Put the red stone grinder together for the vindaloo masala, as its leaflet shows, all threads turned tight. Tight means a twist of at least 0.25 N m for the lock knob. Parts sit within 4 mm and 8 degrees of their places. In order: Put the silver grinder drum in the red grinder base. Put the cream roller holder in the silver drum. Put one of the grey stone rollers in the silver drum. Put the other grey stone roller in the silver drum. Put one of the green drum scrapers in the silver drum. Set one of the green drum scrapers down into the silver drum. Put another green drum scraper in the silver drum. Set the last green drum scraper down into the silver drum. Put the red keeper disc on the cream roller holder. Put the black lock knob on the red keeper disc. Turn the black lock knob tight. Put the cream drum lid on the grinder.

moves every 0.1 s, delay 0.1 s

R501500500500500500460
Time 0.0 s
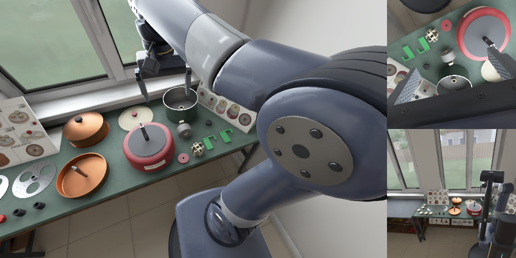C553 R482577339501600500403501477110e530524270

R500502503500500500460
R498507508500500500460
R495514516500500500460
R492521525500500500460
R489528534500500500460
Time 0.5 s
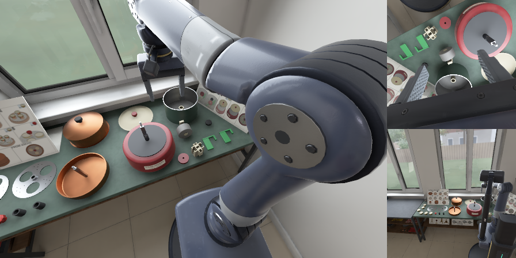C552 R480581344501600500403501477077e527524273

R487534540500500501460
R487537543
R487538544
R486538544
R486538544
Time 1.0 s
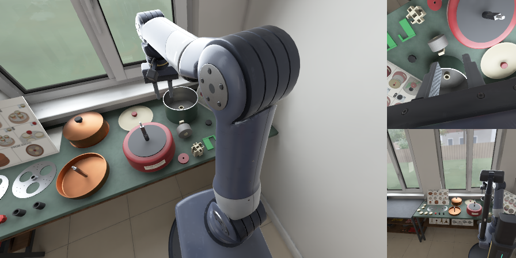C553 R473601366500600499403500477033e516528292

R486538544
R486537544
R486538544
R486538544
R486538543
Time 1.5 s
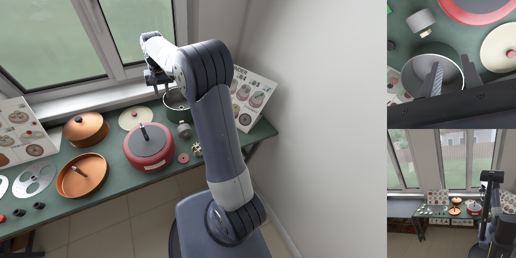C553 R465622390500600499403500477032e505541316

R487537542
R488535538
R490532533
R493524524
R496516515
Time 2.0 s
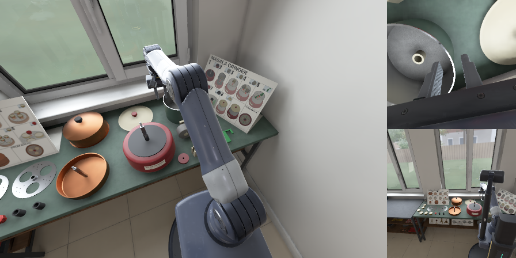C553 R459641411500600499403500477032e496564336

R498509507
hold
hold
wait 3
R501498499
hold
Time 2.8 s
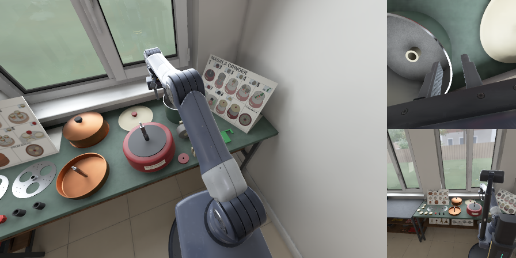C553 R458644414500600500403500477032e495570339

hold
R502500499
R504505500
R505513501
R504525500
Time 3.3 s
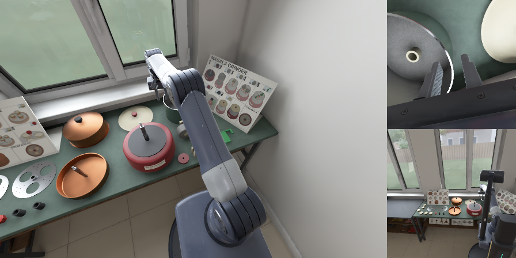C553 R459647414500600500403500477032e495570340

R502534499
R501537499
R501535500
R501526500
R501516499
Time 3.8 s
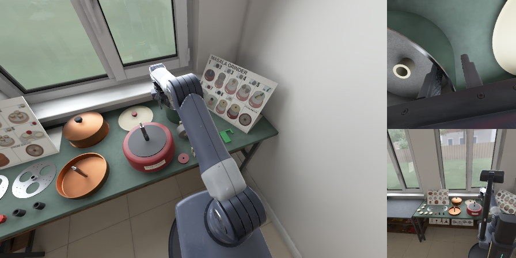C553 R460664414500600499403500477032e494576342

R501507499
hold
hold
R500499499500500500467
hold
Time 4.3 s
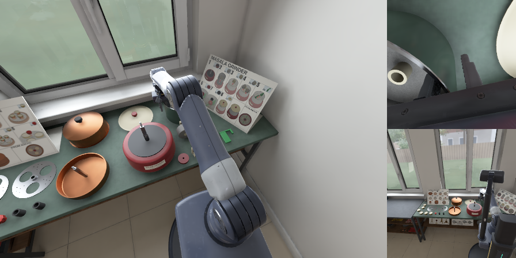C553 R460667414500600500403500477028e494578343

hold
hold
hold
hold
hold
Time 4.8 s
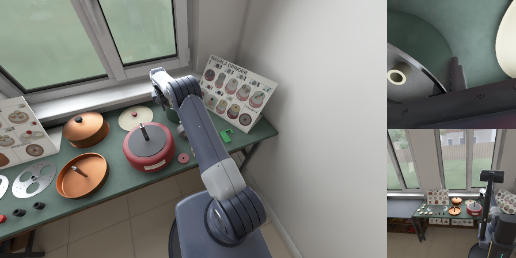C553 R459667414501600500403500476003e493578343

hold
R502493500
R502486500500501501500
R502473500500500500500
R501461499501498498500
R502450500503496495500
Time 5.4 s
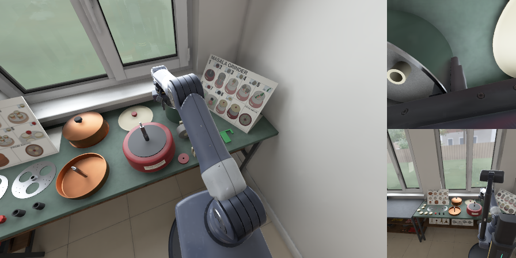C553 R459664413496600498403495475003e495576342

R502437500503495494500
R502435498502495494500
R501440494502495495500
R497444488502495496500
R495446483503494495500
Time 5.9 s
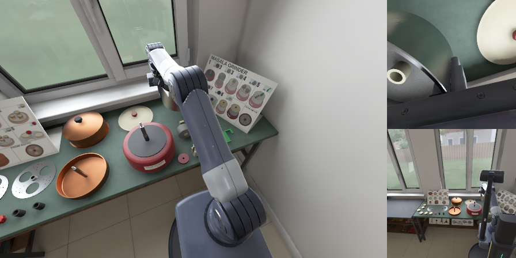C553 R459637412496600498405495468003e497566337

R493450476503494494500
R491454469502494495500
R490461463502495495500
R488467459503494495500
R486472456503494495500
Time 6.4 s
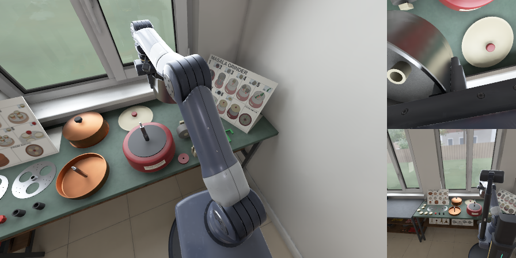C553 R452612396496600498410495457003e497549322

R486476455503495495500
R485479453502495495500
R485481453502495495500
R485482453503495495500
R485482453503495495500
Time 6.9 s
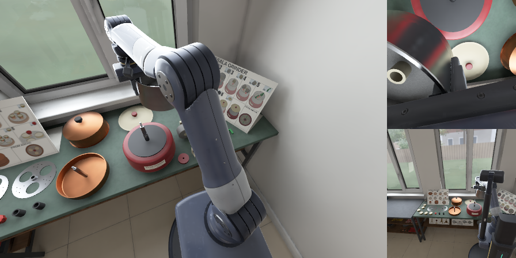C553 R442604371496600497414495449003e498538306

R485482452503495495500
R485484453503495495500
R485487453503494496500
R486491455503494496500
R488497461503495495500
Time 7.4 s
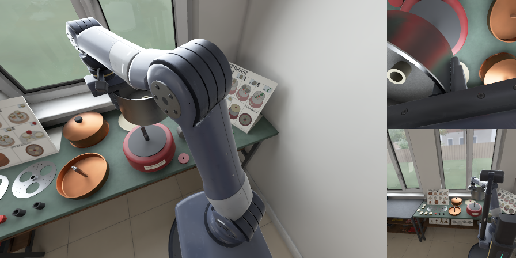C553 R433599348496600497419495442003e500533295

R491502470503495495500
R496506483
R501506493504498495500
R503501499504499495500
hold
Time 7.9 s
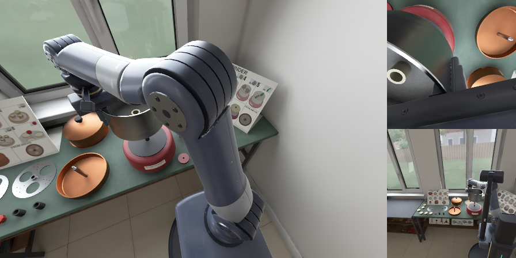C553 R428603334496600496423495437003e500532289

hold
R503494500505500494500
R503494500506500493500
hold
R503494500505500495500
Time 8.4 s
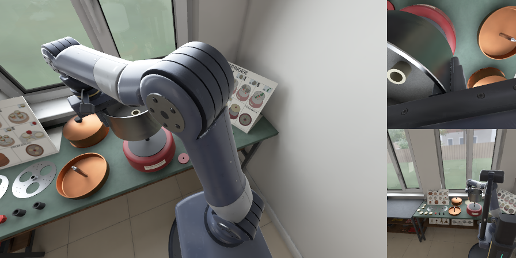C553 R428603334498600498423498436003e499532289

hold
R503494500504500494500
hold
hold
hold
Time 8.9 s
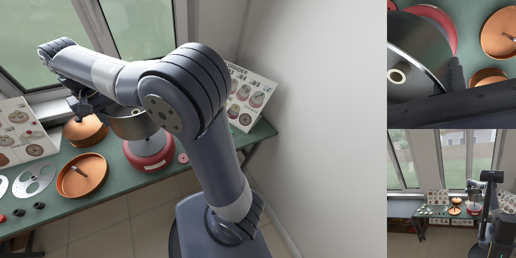C553 R428603334500600499423499437003e498532289

R503494500505500495500
R503497501
R502502501
R501509501
R501515501
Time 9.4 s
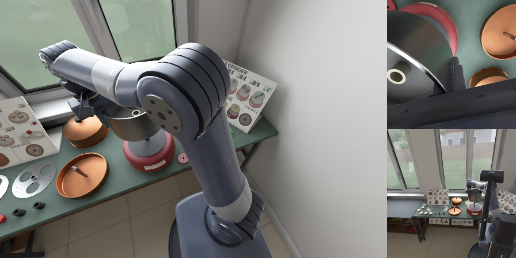C553 R428606335500600500423500436003e498532289

R502515500
R503511500
R504506500
R503504500
R503500500
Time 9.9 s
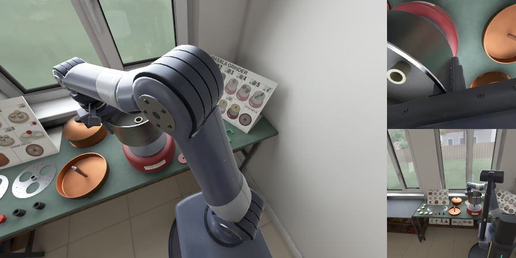C553 R427615335500600500423500436003e496534290

R503496500
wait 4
R503494500
R504494500
hold
hold
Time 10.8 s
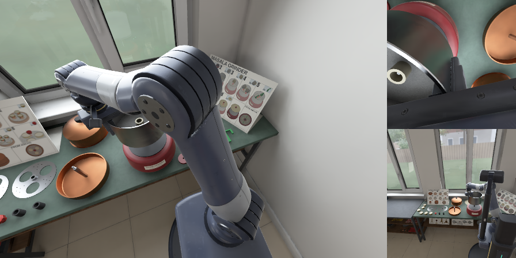C553 R427616335500600500423500436003e496534291

hold
R503501500
R503509500
R503518500
R504523500
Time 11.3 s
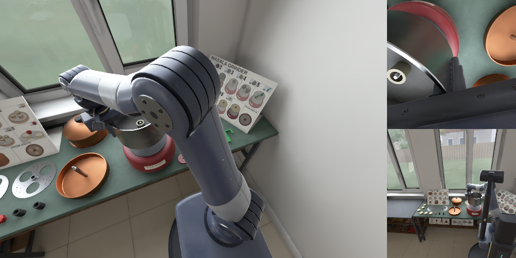C553 R428623335500600500423500436003e494535292

R503526500
R503525500
R503521500
R504515500
R503508500
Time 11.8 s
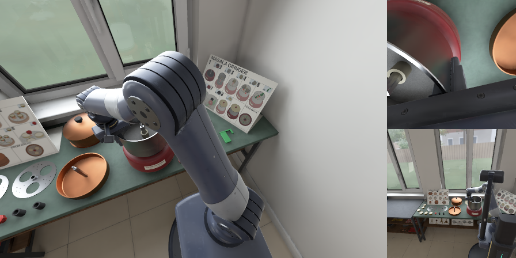C553 R428638335500600500423500436003e490538295

R503503500
hold
R502496499503500497500
hold
hold
R503502500499500501527
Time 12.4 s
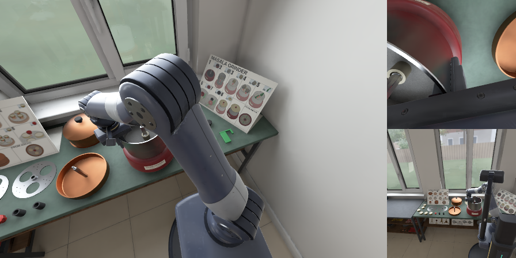C553 R428640335501600500423501436003e489538295

hold
hold
hold
hold
hold
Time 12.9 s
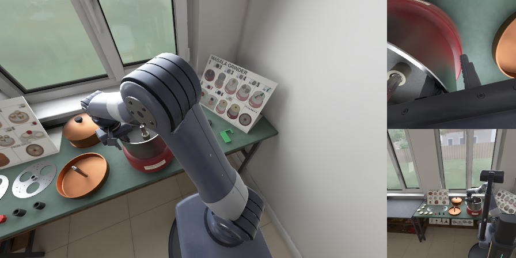C553 R428641335500600499423499436030e489539296

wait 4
R499499500
hold
hold
hold
R501492499
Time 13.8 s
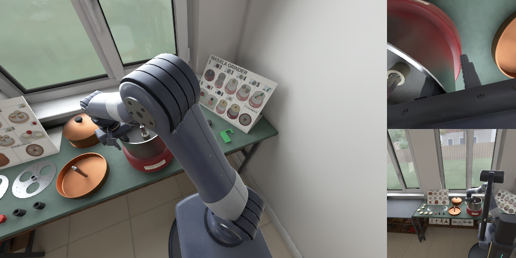C553 R428641335500600499423499436030e488539296

R501483499
R501471500
R501462500
R502460500
R502463500500500500540
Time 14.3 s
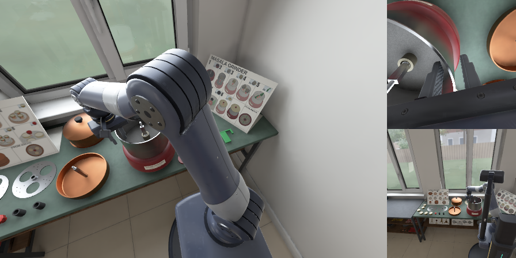C553 R428625335500600499423499436030e494535292

R506469501500500500540
R513474502500501500540
R528479505500501500536
R543483507500501500500
R554489509
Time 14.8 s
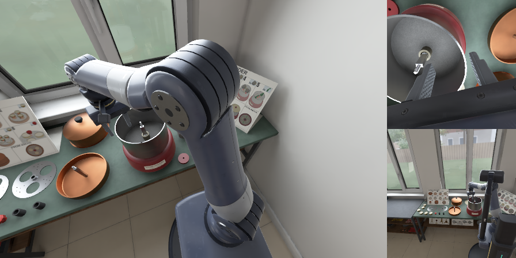C553 R437613337500600500422499437062e501532290

R558495509500501500500
R560498510500502500500
R561500510
R560501510500501499500
R560503510501502499500
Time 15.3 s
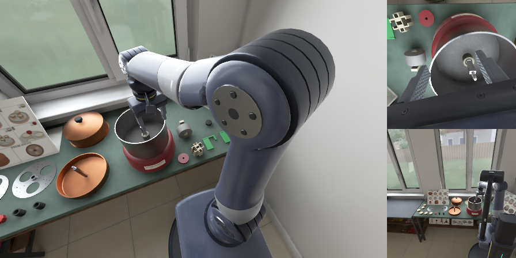C553 R468611342499600499421499439075e519526282

R559508511
R558514510500501499500
R553525509500502499500
R545536508
R534546507500502499500
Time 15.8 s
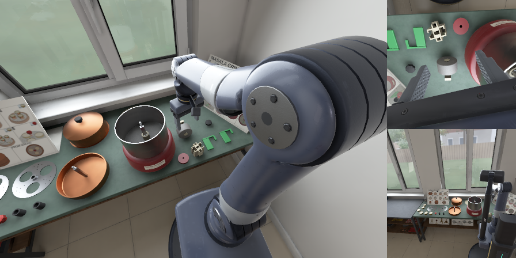C553 R498620346499600500419499442075e527524276

R525554505
R515558503501502499500
R507559501
R502552500
R501544500500501500500
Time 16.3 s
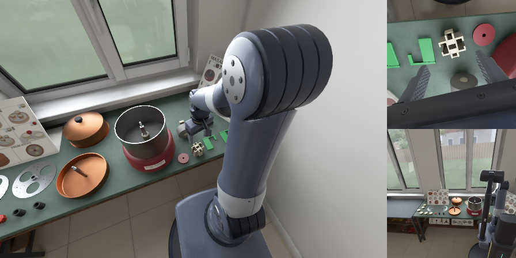C553 R507649348500600499417500444075e523527292

R500532500
R500520499501501500500
R501509499
R501502500
hold
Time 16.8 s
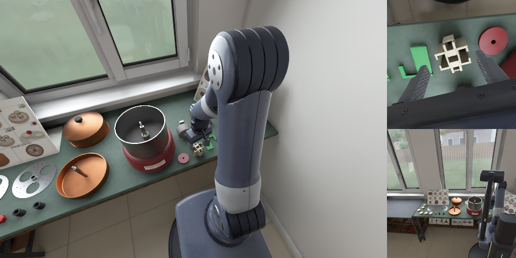C553 R507662348500600500417500445075e520532304

hold
hold
hold
R500500499
hold
R500500500
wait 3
R500505499
R500511499
R500518499
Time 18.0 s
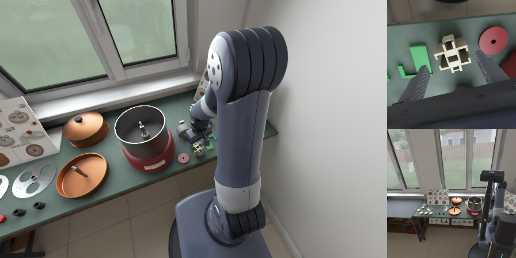C553 R507663348500600500417500445075e519533306

R500521499
R500518499
R500512499
R500505500500500500500
hold
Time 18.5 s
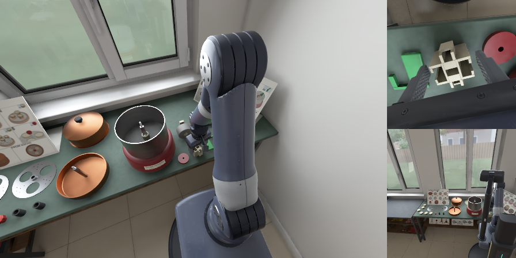C553 R507672347500600500417500445075e517537313

R501500500
R501500500500500500467
hold
hold
hold
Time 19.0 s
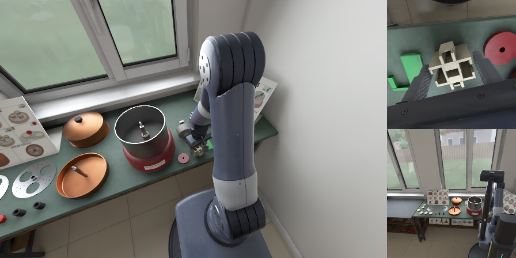C553 R507672348500600500417500445063e517537314

hold
hold
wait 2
R500492499
R500484499
R500472499500501500500
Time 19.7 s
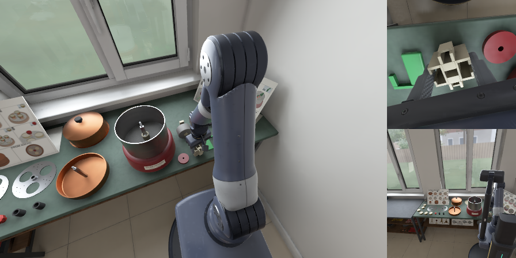C553 R507670347500600500417500445056e517536313

R500461500500502500500
R500450500500502500500
R501443500500502500500
R500440500500503500500
R498441500499503500500
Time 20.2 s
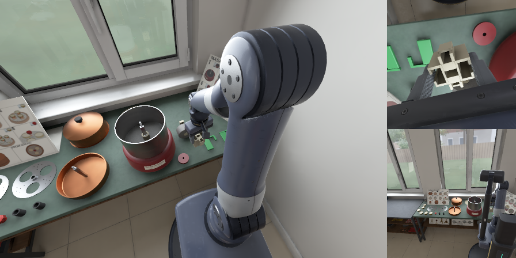C553 R507645348500600500415500448056e523527293

R491441501499503500500
R484443502500503500500
R474449505500503500500
R463456507499503500500
R455468508499503501500
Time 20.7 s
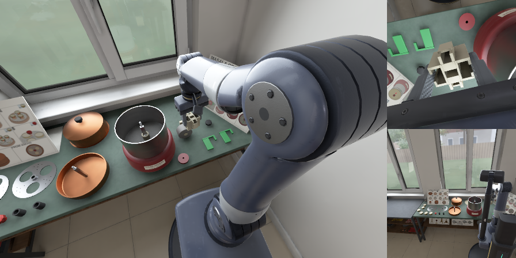C552 R498615349500600501412501453056e527524277

R452479508500503501500
R457488507
R465494506500502501500
R468497506
R467499506500502500500
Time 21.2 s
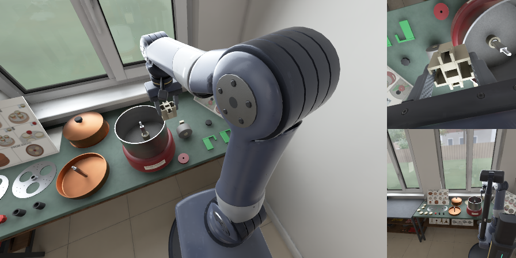C553 R473606354500600500409500457056e519526286

R459500507500502500500
R451501509500502501500
R452503509500502501500
R459506507500502500500
R472508504500502500500
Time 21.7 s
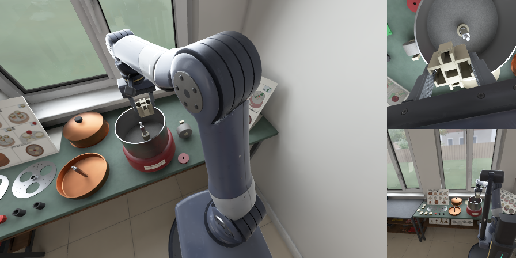C553 R452607358500600500408500461056e508531295

R486509502
R496505501
R500502500
hold
hold
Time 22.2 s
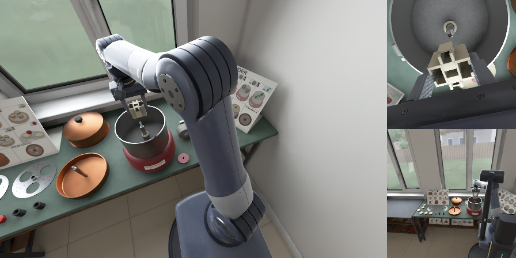C553 R445611359500600500407500462056e502534299

hold
hold
R502499499
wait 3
R503500492
R504502484
R505505480
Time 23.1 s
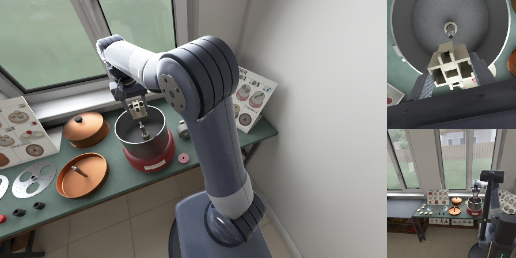C553 R446611358500600500407500462056e502533298

R504509482
R503515489
R502521495
R502526497
R500516500
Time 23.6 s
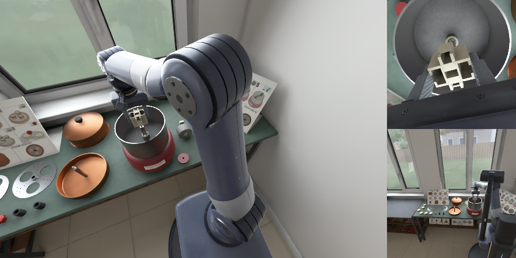C553 R447619351501600500407500462056e503532295

R501504500
R502501500500501500500
hold
hold
R502506500
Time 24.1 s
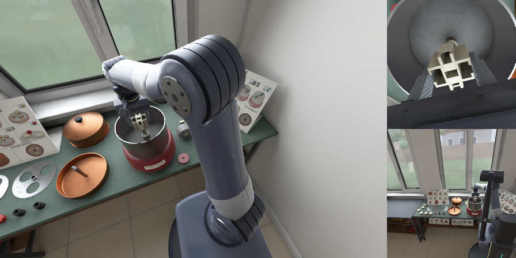C553 R447621351500600500407500463056e503532295

R502515500
R502522500
R502524500
R502519500
R502513500
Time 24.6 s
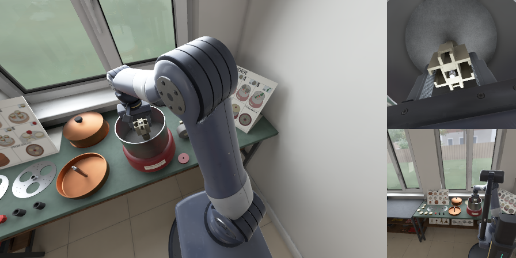C553 R447631351500600500407500463056e500534298

R502506500
hold
hold
R501499500
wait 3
R501499500500500500514
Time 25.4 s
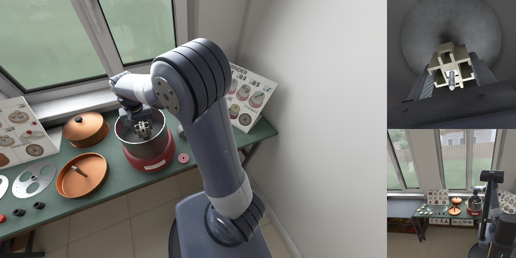C553 R447634351500600500407500463056e500535299

hold
hold
hold
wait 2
R502493500
R502484500
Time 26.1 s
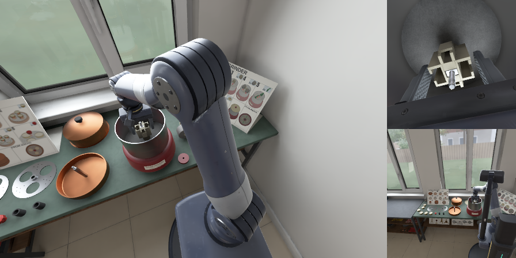C553 R447634351500600500407500463070e500535299

R502473500
R502467499500500500532
R503468501
R507472503
R517474510
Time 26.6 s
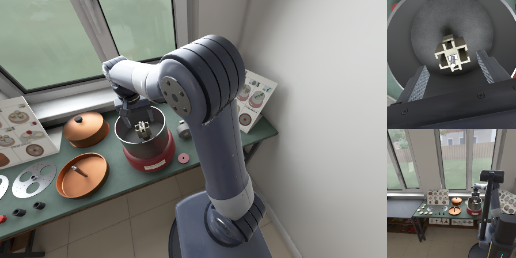C553 R448619351500600500407500463088e504532295

R528474517
R536475522
R539477524
R533483521500499500500
R528487517
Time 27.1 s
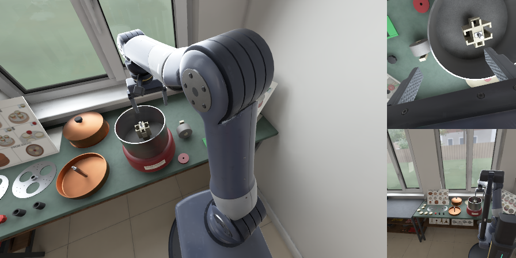C553 R462607360500600500407500463102e511530294

R528489517501500500500
R531492519
R534501521
R534513521
R529529518
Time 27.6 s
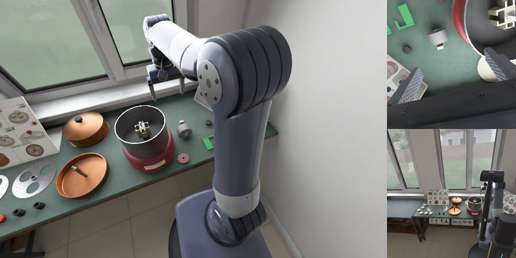C553 R479603370500600500407500462102e516529296

R522543513
R514553508
R507557503
R503559501
R501558500
